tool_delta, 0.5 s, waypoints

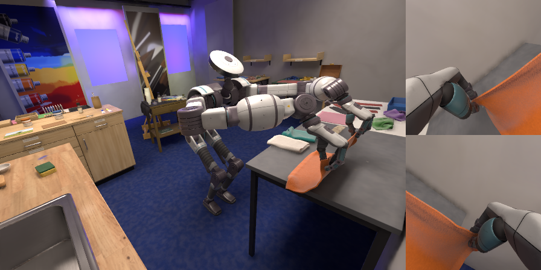R 458 444 616, -3 99 -11, 66 -7 -75, 0, tips 20 47 154, 31 62 155, 4 60 154. L 753 444 869, 14 99 4, -64 6 76, 0, tips 23 -47 153, 32 -64 155, 5 -57 153. Base. Camera 1407, -3 41 91, 100 8 0

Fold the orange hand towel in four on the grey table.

R506540522493500501500t505533486i497479491m502490495 L498460523507500499500t502471488i497520491m501507496 B500500500
